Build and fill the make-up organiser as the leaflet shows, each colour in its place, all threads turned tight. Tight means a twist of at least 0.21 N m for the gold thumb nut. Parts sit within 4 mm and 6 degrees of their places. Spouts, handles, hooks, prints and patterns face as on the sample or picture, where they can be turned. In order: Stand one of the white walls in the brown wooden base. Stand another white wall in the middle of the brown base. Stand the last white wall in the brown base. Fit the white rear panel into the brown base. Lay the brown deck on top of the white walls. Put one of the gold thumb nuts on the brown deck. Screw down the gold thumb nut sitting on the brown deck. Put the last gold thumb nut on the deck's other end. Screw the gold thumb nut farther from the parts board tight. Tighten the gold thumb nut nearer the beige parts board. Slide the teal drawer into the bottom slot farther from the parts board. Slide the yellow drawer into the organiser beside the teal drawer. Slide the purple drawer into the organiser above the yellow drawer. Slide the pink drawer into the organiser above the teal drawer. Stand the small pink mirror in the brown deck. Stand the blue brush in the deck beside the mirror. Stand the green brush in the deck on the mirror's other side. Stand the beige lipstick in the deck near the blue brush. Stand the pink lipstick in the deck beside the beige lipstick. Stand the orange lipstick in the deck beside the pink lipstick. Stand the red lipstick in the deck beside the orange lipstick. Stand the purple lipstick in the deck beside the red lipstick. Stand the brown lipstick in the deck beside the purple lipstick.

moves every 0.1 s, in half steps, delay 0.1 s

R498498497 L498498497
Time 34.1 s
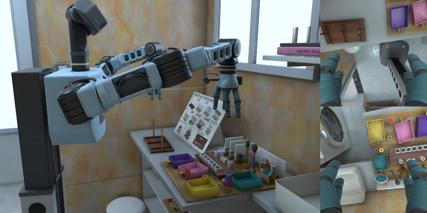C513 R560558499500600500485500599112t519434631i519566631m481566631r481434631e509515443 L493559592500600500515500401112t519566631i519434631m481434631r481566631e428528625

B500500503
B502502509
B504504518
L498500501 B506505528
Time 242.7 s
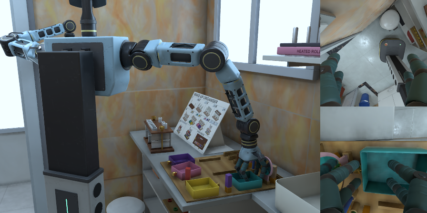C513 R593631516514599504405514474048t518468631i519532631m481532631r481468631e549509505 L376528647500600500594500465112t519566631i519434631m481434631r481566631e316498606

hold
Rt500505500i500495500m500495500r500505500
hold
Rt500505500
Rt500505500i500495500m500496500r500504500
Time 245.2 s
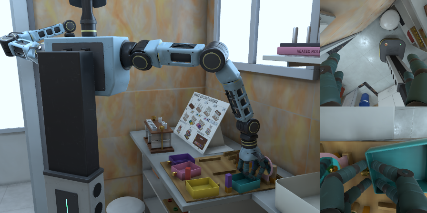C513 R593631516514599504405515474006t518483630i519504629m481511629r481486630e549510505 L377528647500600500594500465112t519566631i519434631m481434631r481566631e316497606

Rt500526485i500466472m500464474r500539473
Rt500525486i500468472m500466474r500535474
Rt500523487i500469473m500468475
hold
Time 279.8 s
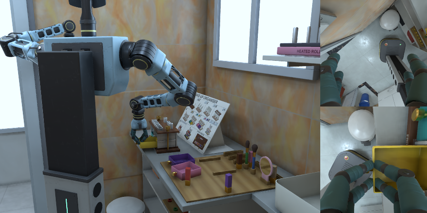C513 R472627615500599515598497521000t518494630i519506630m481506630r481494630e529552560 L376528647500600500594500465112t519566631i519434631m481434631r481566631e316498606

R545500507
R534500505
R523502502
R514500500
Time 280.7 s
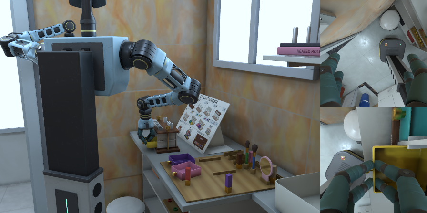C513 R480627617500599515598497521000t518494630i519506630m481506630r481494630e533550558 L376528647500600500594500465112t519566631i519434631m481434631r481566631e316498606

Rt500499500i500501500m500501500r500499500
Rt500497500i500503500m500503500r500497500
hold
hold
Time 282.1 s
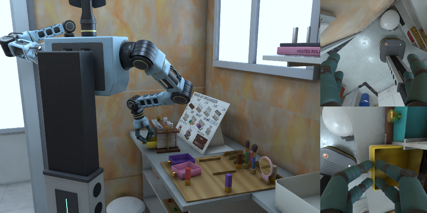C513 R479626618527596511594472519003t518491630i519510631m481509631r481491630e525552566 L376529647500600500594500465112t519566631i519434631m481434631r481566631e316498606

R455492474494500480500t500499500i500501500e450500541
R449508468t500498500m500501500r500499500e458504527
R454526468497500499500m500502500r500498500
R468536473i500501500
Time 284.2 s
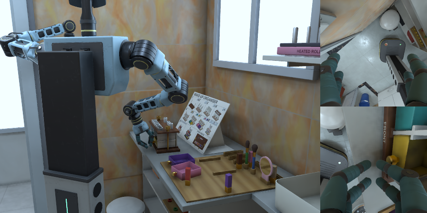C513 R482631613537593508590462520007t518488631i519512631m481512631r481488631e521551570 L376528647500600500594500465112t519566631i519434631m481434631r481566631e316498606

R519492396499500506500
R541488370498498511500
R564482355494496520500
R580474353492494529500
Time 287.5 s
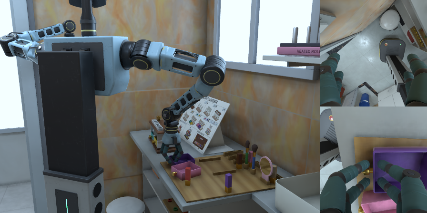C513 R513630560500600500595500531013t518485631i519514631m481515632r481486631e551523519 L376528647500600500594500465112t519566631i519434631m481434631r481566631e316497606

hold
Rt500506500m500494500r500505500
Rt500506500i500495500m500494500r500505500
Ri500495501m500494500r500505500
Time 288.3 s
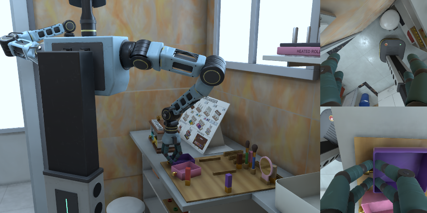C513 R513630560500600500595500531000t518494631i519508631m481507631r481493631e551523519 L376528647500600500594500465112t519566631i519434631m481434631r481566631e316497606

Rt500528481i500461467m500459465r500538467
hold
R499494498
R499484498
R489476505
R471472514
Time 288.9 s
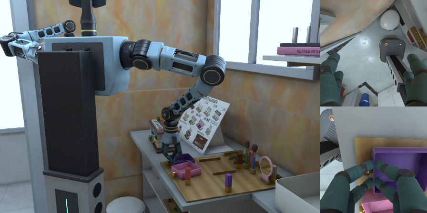C513 R513629560500600500595500531000t518495630i519507631m481506631r481494631e551523518 L376528647500600500594500465112t519566631i519434631m481434631r481566631e316497606

R443472529500502500500
R415474545
R391476560502504499500
R375478567502504499500e475576613
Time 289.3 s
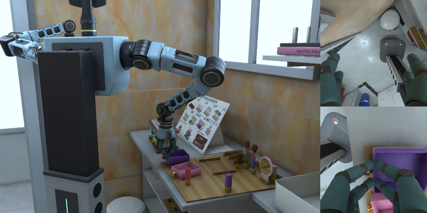C513 R505625564500600500595500530000t518495630i519507631m481506631r481494631e551526523 L376528647500600500594500465112t519566631i519434631m481434631r481566631e316497606

R370478575502506499500
R369478578
R374478585502504499500
R380478595502504499500
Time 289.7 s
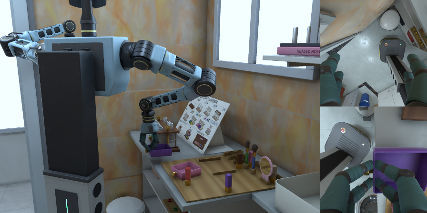C513 R484622577501600500596499527000t518495630i519507631m481506631r481494631e546539543 L376528647500600500594500465112t519566631i519434631m481434631r481566631e316498606

R396476608502504499500t500526482i500461466
R416476622502504499500
R442478625502504499500
R467482620
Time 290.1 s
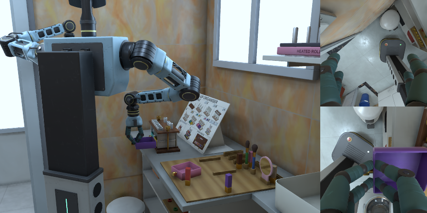C513 R465618595502600500597498525000t518495630i519507631m481506631r481494631e532547563 L376528647500600500594500465112t519566631i519434631m481434631r481566631e316498606

R490488596503502501500
R509492567503502501500
R515494535
R512496516
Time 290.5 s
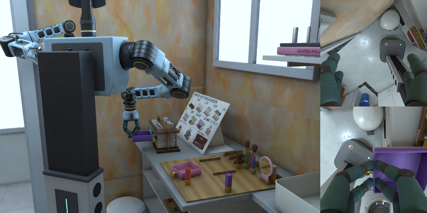C513 R462616613503600500597497523000t518495630i519507631m481506631r481494631e524546573 L376529647500600500594500465112t519566631i519434631m481434631r481566631e316498606

hold
hold
hold
hold
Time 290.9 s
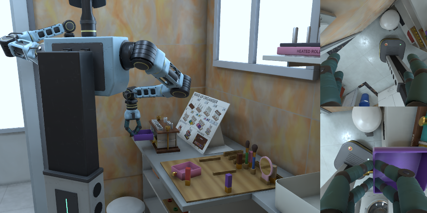C513 R463615615502600501597498523000t518495630i519507631m481506631r481494631e524546573 L376528647500600500594500465112t519566631i519434631m481434631r481566631e316498606

hold
hold
R504500495
hold
Rt500526483
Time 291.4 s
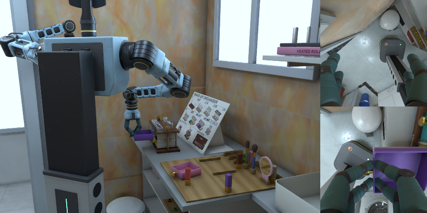C513 R463616615502600501597497523000t518495630i519507631m481506631r481494631e524546573 L376528647500600500594500465112t519566631i519434631m481434631r481566631e316498606

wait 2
R505498497
R510498496499500498500
R512498497
R513498499
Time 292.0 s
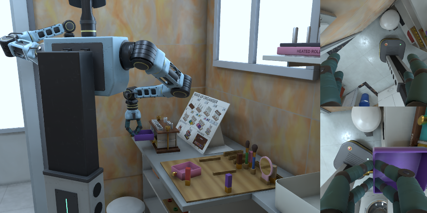C513 R464616615503600500597497523000t518495630i519507631m481506631r481494631e525546573 L376528647500600500594500465112t519566631i519434631m481434631r481566631e316498606

R514498500
R515498502
R515500502
R515500502
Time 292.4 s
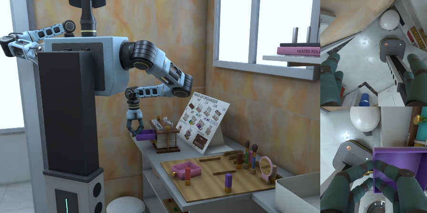C513 R466615616503600500597497523000t518495630i519507631m481506631r481494631e526545572 L376528647500600500594500465112t519566631i519434631m481434631r481566631e316498606

R514498500
R514498500
R513498499t500525484i500461465r500538467
hold
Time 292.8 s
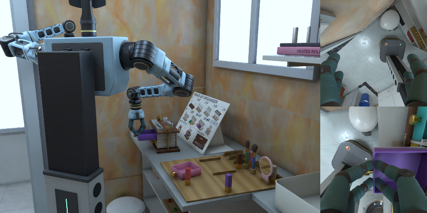C513 R469616616503600500597497523000t518495630i519507631m481506631r481494631e527545571 L376528647500600500594500465112t519566631i519434631m481434631r481566631e316498606

hold
hold
hold
R513498501
R527498505
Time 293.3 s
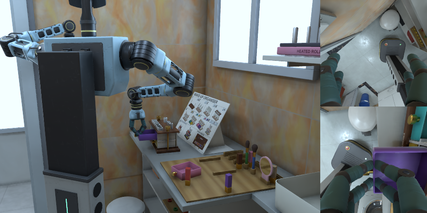C513 R469616616503600500597497523000t518495630i519507630m481506631r481494631e528544571 L376528647500600500594500465112t519566631i519434631m481434631r481566631e316498606

R543500508
R550500508
R551502510
R546502509500500500500
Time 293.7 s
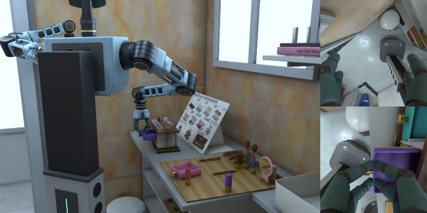C513 R476616618503600500597497523000t518495630i519507630m481506631r481494631e530543569 L376528647500600500594500465112t519566631i519434631m481434631r481566631e316498606

R534502505
R520500502
hold
hold
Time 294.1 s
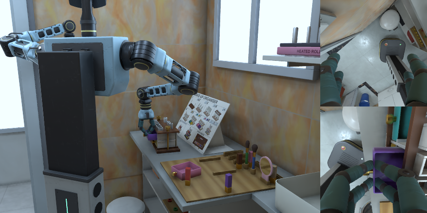C513 R482616619503600500597497523000t518495630i519507630m481506631r481494631e533542567 L376528647500600500594500465112t519566631i519434631m481434631r481566631e316498606

hold
R501500497t500519489i500468475m500467476r500531477
Rt500507497i500487494m500487494r500512494
Rt500499500i500501500m500501500r500499500
Rt500497500i500503500m500503500r500497500
Rt500497500i500503500m500504500r500497500
hold
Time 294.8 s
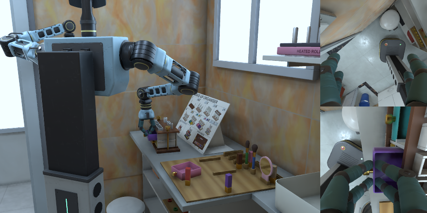C513 R482616619503600500597497523001t518492631i519509631m481509632r481492631e533542567 L376528647500600500594500465112t519566631i519434631m481434631r481566631e316498606

hold
Rt500499500r500498500
Rt500498500i500501500
R501500497504500491500
R501500497506502480500r500499500
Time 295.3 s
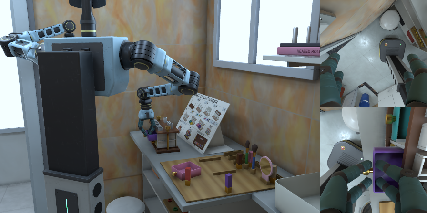C513 R482616619503600500597497523006t518489631i519511631m481511632r481489631e533542567 L376528647500600500594500465112t519566631i519434631m481434631r481566631e316498606

R498496497507500467500
R495492496510500460500
R491484494511500458500
R485480491510500460500
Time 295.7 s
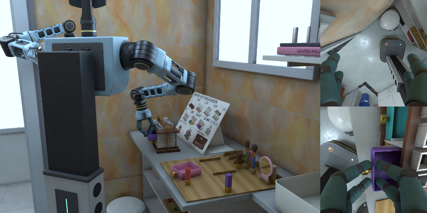C513 R482616619522598504595478522007t518489631i519512631m481512632r481488631e530542571 L376528647500600500594500465112t519566631i519434631m481434631r481566631e316498606

R471482480507500470500
R457492470505500482500
R451510464503500493500
R453526463500500500500
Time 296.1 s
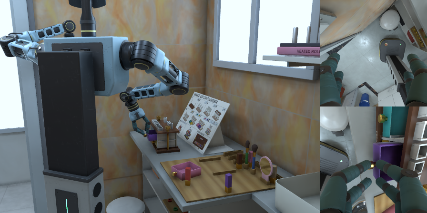C513 R477613616537592508590462521007t518489631i519512631m481512632r481488631e523543577 L376529647500600500594500465112t519566631i519434631m481434631r481566631e316498606

R467536471
R484536482499500503500
R505526492
R522516501
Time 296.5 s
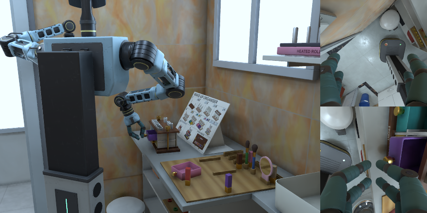C513 R471619612537593508590462521007t518489631i519512631m481512632r481488631e518547577 L376528647500600500594500465112t519566631i519434631m481434631r481566631e316498606

R538506504
R550502508
R553500509
R549500509
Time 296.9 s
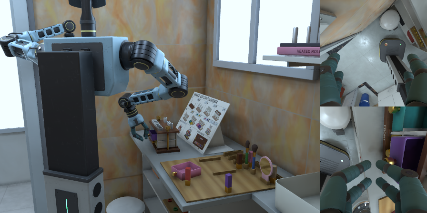C513 R478620613537593508590463521007t518489631i519512631m481512632r481488631e521546575 L376528647500600500594500465112t519566631i519434631m481434631r481566631e316498606

R538498507
R524498504
hold
hold
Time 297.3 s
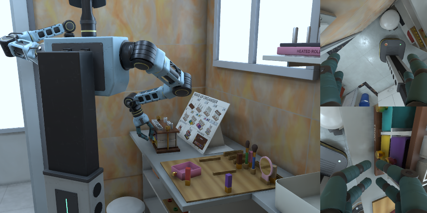C513 R483620614536593508590463521007t518489631i519512631m481512632r481488631e526544573 L376528647500600500594500465112t519566631i519434631m481434631r481566631e316498606

hold
R494500494
R486500485
R488500463
R499500434
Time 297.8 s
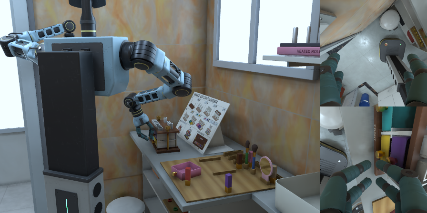C513 R483620614537593508590462521007t518489631i519512631m481512632r481488631e525544573 L376528647500600500594500465112t519566631i519434631m481434631r481566631e316498606

R520500400499496506500
R539500371495492510500
R555500354490484518500
R562498347484480524500
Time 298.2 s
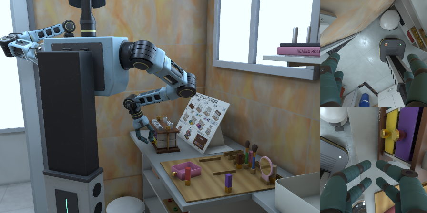C513 R484620600534594509591465523007t518489631i519512631m481512632r481488631e532544566 L376529647500600500594500465112t519566631i519434631m481434631r481566631e316498606

R569496347481476526500
R575494349479476527500
R578494351478476526500
R580496353478476526500
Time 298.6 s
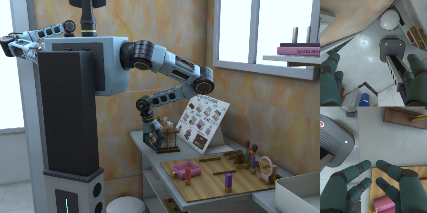C513 R495620574519598504591481537007t518489631i519512631m481512632r481488631e548535543 L376528647500600500594500465112t519566631i519434631m481434631r481566631e316498606

R578500354482478521500
R577502356486484516500
R571504365492490510500
R563508379
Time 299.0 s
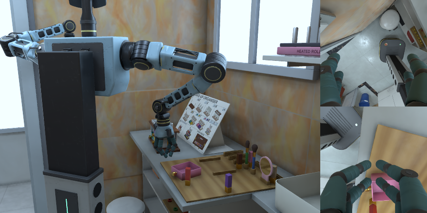C513 R508620549506600495586497550007t518489631i519512631m481512632r481488631e551518514 L376528647500600500594500465112t519566631i519434631m481434631r481566631e316498606

R548510411
R531512440
R516508469
hold
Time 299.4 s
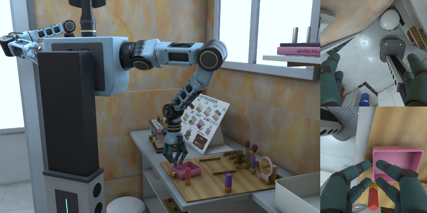C513 R517622532504600494585500552007t518489631i519512631m481512632r481488631e546508499 L376528647500600500594500465112t519566631i519434631m481434631r481566631e316498606

hold
hold
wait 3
R498500501
hold
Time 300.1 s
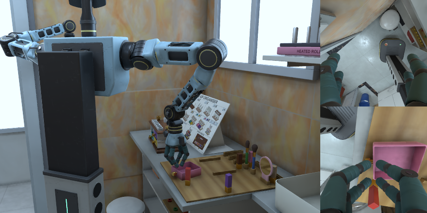C513 R518622531504600493585500552007t518489631i519512631m481512632r481488631e546507498 L376528647500600500594500465112t519566631i519434631m481434631r481566631e316498606

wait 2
R499500498
hold
R499502498t500497500i500503500m500503499r500497500
R499514498499500498500
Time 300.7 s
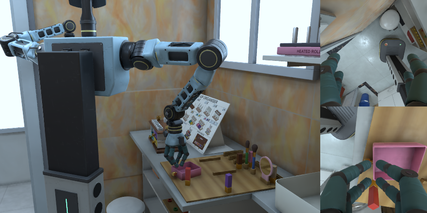C513 R518622531504600493585500552007t518488631i519512631m481512631r481488631e546508499 L376528647500600500594500465112t519566631i519434631m481434631r481566631e316498606

R499528498m500503500
R499536498
R500536500
R500528500
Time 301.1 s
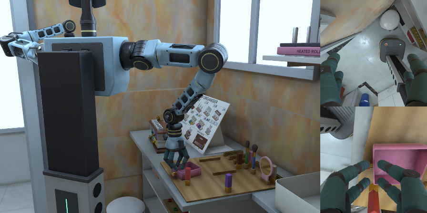C513 R517627531505600493585499552013t518486631i519514631m481515631r481486631e548511502 L376528647500600500594500465112t519566631i519434631m481434631r481566631e316498606

R499520498
R499512498
hold
hold
